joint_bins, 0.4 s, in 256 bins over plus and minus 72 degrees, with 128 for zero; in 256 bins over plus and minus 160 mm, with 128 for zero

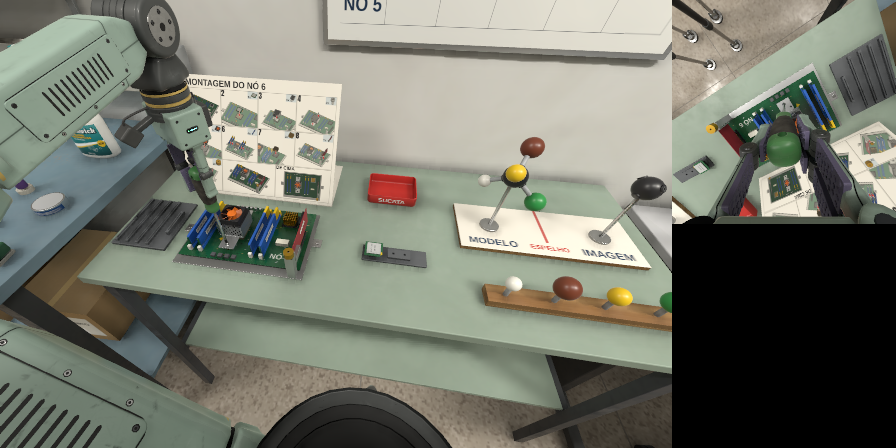R joints -89 113 78 91 67 100 -155, 621 319 198, 0 0 -100, 52 85 0, 32. Torso joints 598. Base. Head 9 46. Camera 235 12 529, 69 10 -72, 15 -99 0

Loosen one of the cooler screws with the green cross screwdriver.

129 126 123 126 130 133 162 49 128 128 128 128 128 128
